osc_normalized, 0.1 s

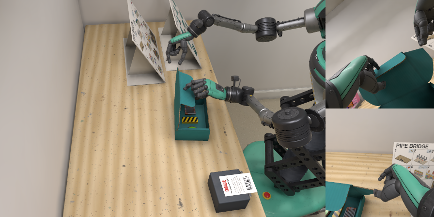R 670 9 196, -1 53 -85, 100 1 0, 17, tips 15 24 124, 15 69 125, 6 44 74, -10 40 66, -22 39 60. L 572 177 178, 84 17 -52, -50 -11 -86, 24, tips 15 -24 124, 14 -81 124, 6 -44 73, -9 -40 63, -22 -40 58. Base. Camera 499 1038 1001, 14 -67 -73, -97 -23 2

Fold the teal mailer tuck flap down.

[0.000, 0.000, 0.000, 0.000, 0.000, 0.000, 0.65, 0.000, 0.000, 0.000, 0.000, 0.000, 0.000, 0.000, 0.000, 0.000, 0.000, 0.000, 0.000, 0.000, 0.000, 0.000, 0.000, 0.000, 0.000, 0.000, 0.000, 0.000, 0.85, 0.000, 0.000, 0.000, 0.007, 0.014, -0.005, 0.000, 0.000, 0.000, 0.000, 0.000, 0.010, -0.001, 0.000, 0.009, 0.000, 0.000, 0.000]
